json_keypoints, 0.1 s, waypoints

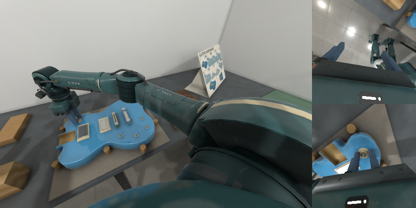R 600 -24 55, 0 1 -100, 83 -55 0, 28. L 279 369 339, 0 0 -100, 0 -100 0, 110. Base. Head -43 39. Camera 91 -59 425, 56 -53 -63, -69 -73 0
{"right": {"points": [600.0, -24.8, 175.3, 580.1, -10.7, 55.4, 620.1, -37.2, 55.2]}, "left": {"points": [279.3, 368.9, 458.8, 279.3, 303.9, 338.8, 279.3, 433.9, 338.8]}, "base": [0.0, 0.0, 0.000], "head": [-0.758, 0.682]}

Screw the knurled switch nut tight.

{"right": {"points": [599.2, -24.8, 176.1, 579.1, -10.7, 56.2, 619.4, -37.0, 56.0]}, "left": {"points": [279.5, 369.0, 458.1, 279.5, 304.0, 338.1, 279.5, 434.0, 338.1]}, "base": [0.3, 0.1, 0.001], "head": [-0.744, 0.681]}
